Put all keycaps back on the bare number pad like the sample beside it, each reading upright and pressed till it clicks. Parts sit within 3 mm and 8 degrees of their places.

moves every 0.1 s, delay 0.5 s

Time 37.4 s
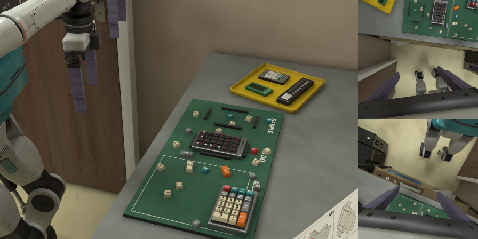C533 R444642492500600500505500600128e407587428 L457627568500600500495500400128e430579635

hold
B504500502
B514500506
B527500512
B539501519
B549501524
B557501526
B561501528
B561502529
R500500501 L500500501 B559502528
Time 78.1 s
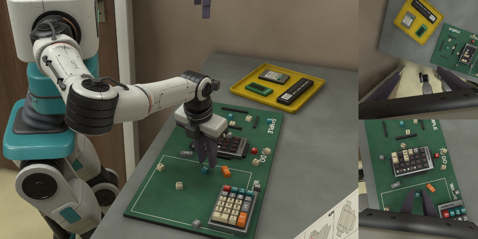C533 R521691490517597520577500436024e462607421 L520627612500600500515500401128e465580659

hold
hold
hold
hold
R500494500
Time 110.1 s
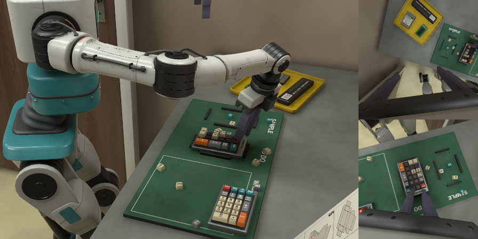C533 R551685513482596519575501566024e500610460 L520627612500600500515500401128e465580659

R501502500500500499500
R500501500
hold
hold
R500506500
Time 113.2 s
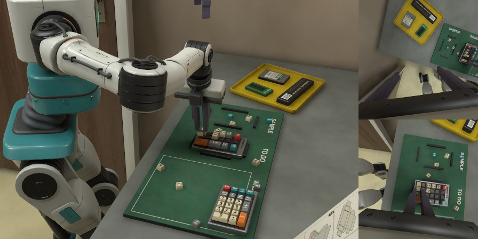C533 R517684521508597525595500469014e484605436 L520627611500600500515500401128e465580659

R501508501
R501508501
R500506500
R499506500
R500507500
R500510500
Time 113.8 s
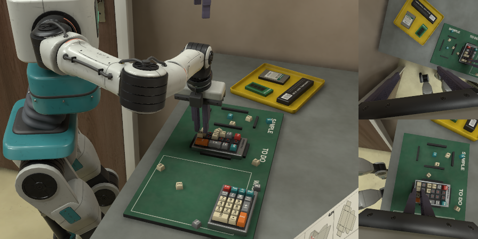C533 R518686521508597524595500469014e484606437 L520627612500600500515500401128e465580659

R500512499
R500512500
hold
hold
R500506500
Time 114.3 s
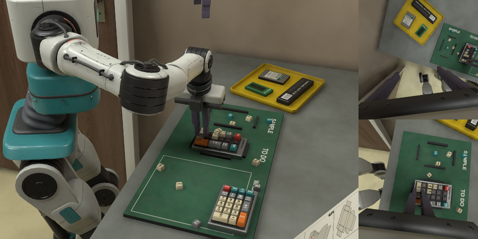C533 R518688521508597525595500469014e484607437 L519627611500600500515500401128e465580659

R500501500500500501510
R500500500
hold
hold
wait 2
R500496500
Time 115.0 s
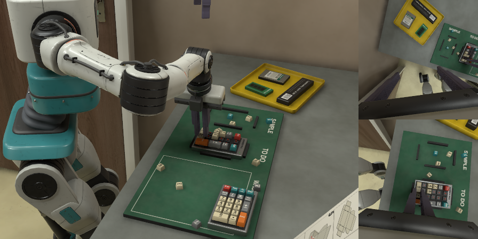C533 R518688521508597524595500469014e484607437 L520628612500600500515500401128e465580659

R502492501500501500500
R513492506500506500500
R526494514500514500500e516494518
R541497522500523500500e524495529
R552499526500530500500e529498540
R556500528500534500500e529498547
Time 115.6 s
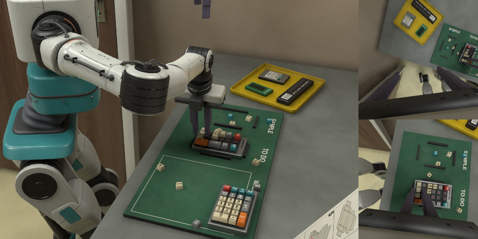C533 R518686522508597525595500469024e484607437 L520627611500600500515500401128e465580659

R556500529500535499500
R556500528500534499500
R556499528500534499500
R552503526500532499500
R547506524500528498500
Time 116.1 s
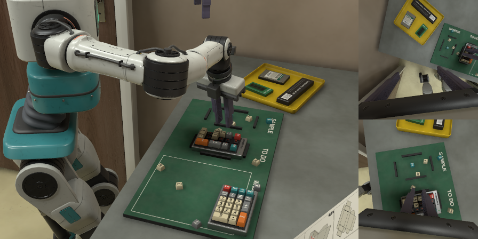C533 R541685533517597519572501430024e497605454 L520628612500600500515500401128e465580659

R534511517500522498500
R520514509500515499500
R510511503500508499500
R504506501
hold
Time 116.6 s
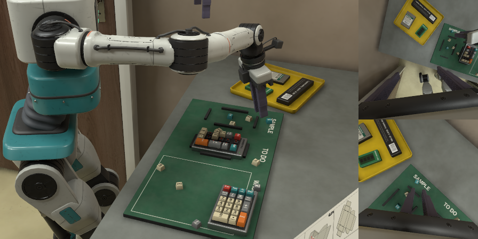C533 R569686547524597505519500402024e506608486 L520627612500600500515500401128e465580659

hold
hold
R501506500
R501511500500500500484
R501509500
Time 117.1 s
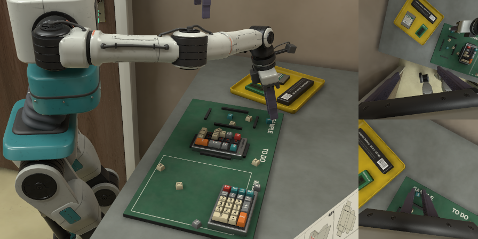C533 R575690550525597502505500400024e507612496 L520627611500600500515500401128e465580659

hold
hold
hold
hold
hold
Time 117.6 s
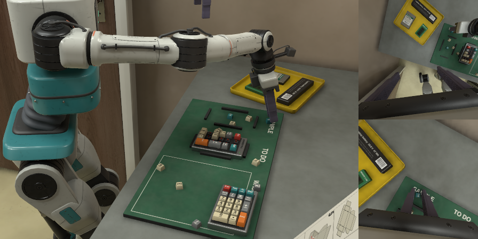C533 R575694550525597502505500400024e506613496 L520628612500600500515500401128e465580659

hold
R500493500
R499487499500499500500
R494481495500492500500
R488480489500483500500
R477483476500471500500
R466489466500461501500
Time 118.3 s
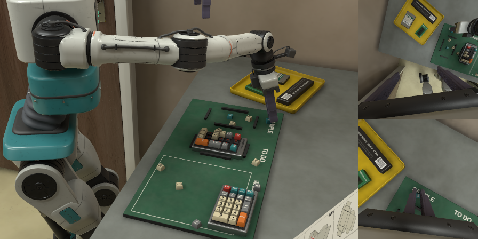C533 R575693550525597502505500400014e506613496 L520627612500600500515500401128e465580659

R461494461500457501500
R459499460500457501500e479498439
R460501461500459501500
R462501463500462502500
R470501471499471502500
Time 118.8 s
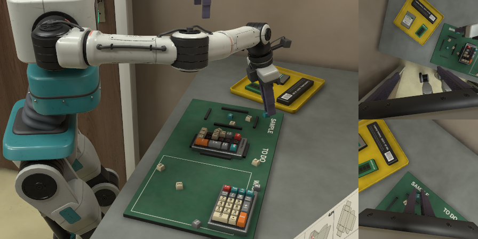C533 R568684542525596509537499407014e505607473 L520628612500600500515500401128e465580659

R480501480499481501500
R489503490500490501500
R497505497
R500504500
hold
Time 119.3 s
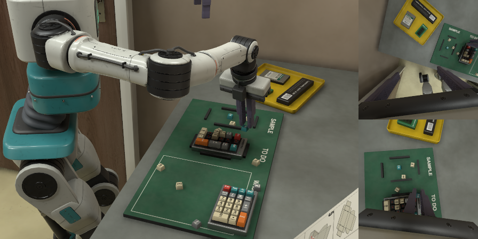C533 R547683522512596524590500457014e492607446 L520628611500600500515500401128e465580659

R500501500
hold
hold
hold
R500504500
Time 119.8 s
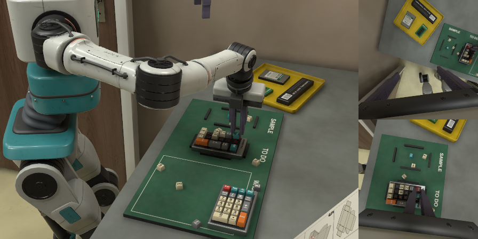C533 R543684518508597525595500469014e491608444 L520628612500600500515500401128e465580659

R500508500
R500509500
R500507500
R500507500
R500507500
R500510500
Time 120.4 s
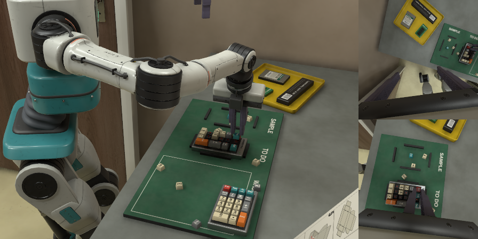C533 R543686518508597525595500469014e491609444 L520627612500600500515500401128e465580659

R500512499
R500513499
hold
hold
R500506499
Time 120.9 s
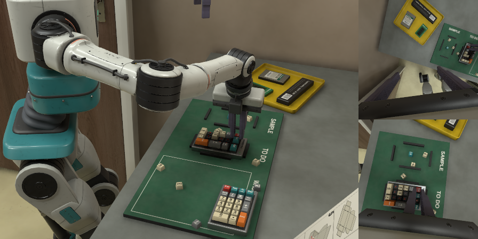C533 R543688518508597525595500469014e491610445 L519627612500600500515500401128e465580659

R500502499499500500510
R500501499
hold
hold
hold
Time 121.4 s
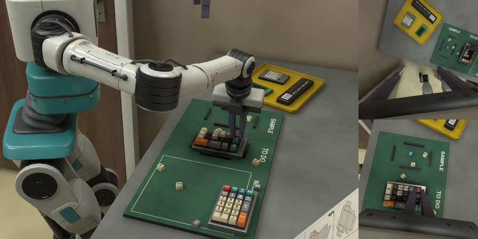C533 R543688518508596525595500469014e491610444 L519627612500600500515500401128e465580659

R500500500
hold
hold
R500496500
R500493502
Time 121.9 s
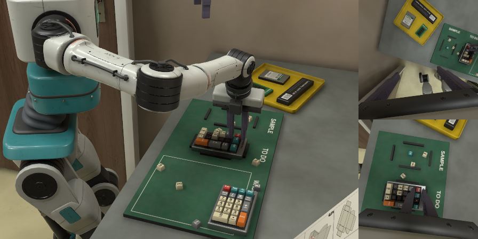C533 R543688518508597524595500469024e491610444 L520627612500600500515500401128e465580659

R500491512500501500500
R500493524
R501496537500503500500e517496524
R502499546500504500500e520497533
R501503548500504500500e519499537
R501507544500504500500
R501511531
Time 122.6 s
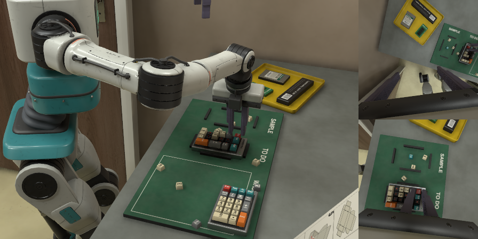C533 R543685523508597524595500468024e493609447 L520627611500600500515500401128e465580659

R500513517501502500500
R500510506
R500505501
hold
hold
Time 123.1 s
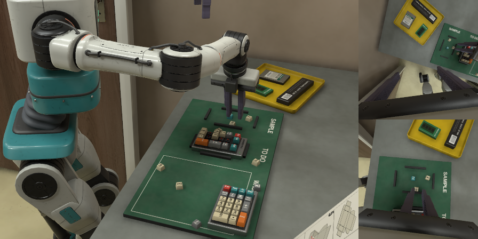C533 R544688546509597523593500462024e502609465 L520628612500600500515500401128e465580659

R500500500
hold
R500501500
R500506500
R500510500500500500484
R500508500
hold
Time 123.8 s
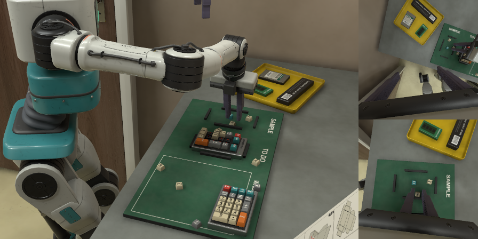C533 R544691548510597524592500461024e503610466 L520627612500600500515500401128e465580659

hold
R500500500
hold
hold
hold
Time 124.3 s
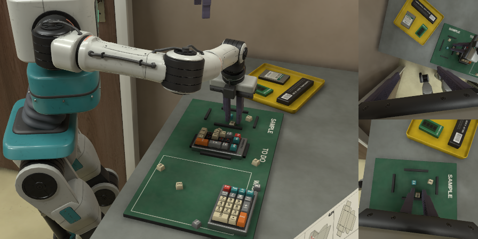C533 R544694548510597524592501461014e503612467 L520627612500600500515500401128e465580659

R500494500
R500487500500499500500
R499484498500491500500
R496485496500481500500
R492485488500469500500
R488487479500459500500
R485491474500454500500
R484496472499452500500
